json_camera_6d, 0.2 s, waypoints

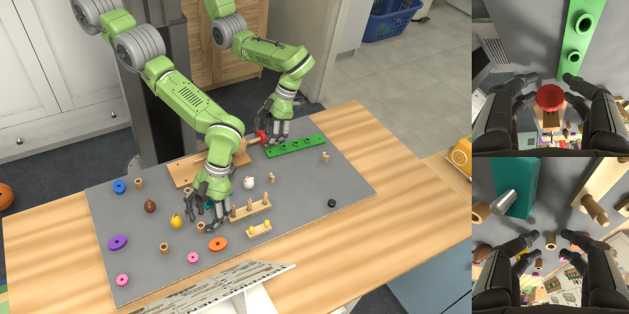R -81 159 953, -23 84 50, 82 44 -36, 33, tips 18 -24 147, 18 24 147, -18 24 146, -18 -24 146. L 98 -64 1148, -28 76 58, 40 65 -65, 36, tips 18 26 147, 18 -26 146, -18 -30 147, -18 30 147. Base. Camera 869, 2 -66 -75
{"right": {"position": [-0.081, 0.159, 0.953], "rotation": [0.525, -0.329, 0.785, 0.820, 0.440, -0.365], "gripper": 0.033, "thumb": [0.018, -0.024, 0.147], "index": [0.018, 0.024, 0.147], "middle": [-0.018, 0.024, 0.146], "ring": [-0.018, -0.024, 0.146]}, "left": {"position": [0.098, -0.064, 1.148], "rotation": [0.872, -0.054, 0.486, 0.402, 0.645, -0.650], "gripper": 0.036, "thumb": [0.018, 0.026, 0.147], "index": [0.018, -0.026, 0.146], "middle": [-0.018, -0.030, 0.147], "ring": [-0.018, 0.030, 0.147]}, "base": [0.000, 0.000, 0.000]}

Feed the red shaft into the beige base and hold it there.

{"right": {"position": [-0.080, 0.159, 0.953], "rotation": [0.525, -0.329, 0.785, 0.820, 0.440, -0.365], "gripper": 0.033, "thumb": [0.018, -0.024, 0.146], "index": [0.018, 0.025, 0.146], "middle": [-0.018, 0.024, 0.146], "ring": [-0.018, -0.024, 0.146]}, "left": {"position": [0.076, -0.056, 1.140], "rotation": [0.867, -0.043, 0.497, 0.402, 0.651, -0.645], "gripper": 0.036, "thumb": [0.018, 0.026, 0.147], "index": [0.018, -0.026, 0.147], "middle": [-0.018, 0.010, 0.130], "ring": [-0.018, -0.010, 0.130]}, "base": [0.000, 0.000, 0.000]}
